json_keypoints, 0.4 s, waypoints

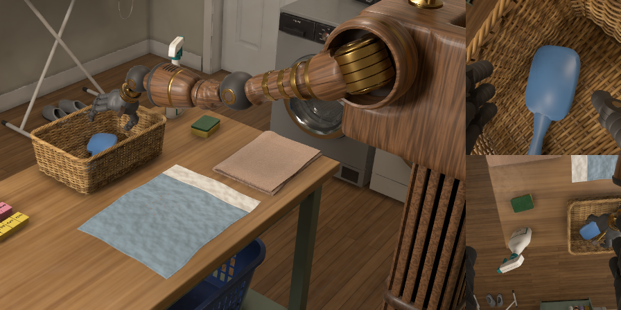R 672 33 543, 0 0 -100, 0 100 0, 126, tips 0 -75 145, 23 74 147, 0 74 147, -23 74 147. L 868 246 124, 61 -6 -79, -65 -60 -46, 92, tips 0 56 145, 23 -54 146, 0 -54 146, -23 -54 147. Camera -540 1539 1129, 51 -70 -51, -79 -61 5
{"right": {"points": [671.6, 32.6, 663.1, 671.8, -40.4, 543.1, 671.6, 105.7, 543.2], "thumb": [0.0, -75.3, 145.1], "index": [23.0, 73.6, 146.7], "middle": [0.0, 73.6, 146.7], "ring": [-23.0, 73.6, 146.7]}, "left": {"points": [795.0, 253.5, 218.6, 831.4, 212.7, 98.0, 904.7, 280.2, 149.2], "thumb": [0.0, 55.9, 144.6], "index": [23.0, -53.9, 146.3], "middle": [0.0, -53.8, 146.4], "ring": [-23.0, -53.6, 146.7]}}

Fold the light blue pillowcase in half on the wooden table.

{"right": {"points": [674.0, 31.9, 663.2, 673.9, -41.2, 543.2, 673.9, 104.9, 543.2]}, "left": {"points": [790.4, 255.3, 239.2, 825.8, 215.1, 118.1, 899.8, 281.6, 169.4], "thumb": [0.0, 56.3, 144.8], "index": [23.0, -54.2, 146.3], "middle": [0.0, -53.8, 146.5], "ring": [-23.0, -53.6, 146.4]}}
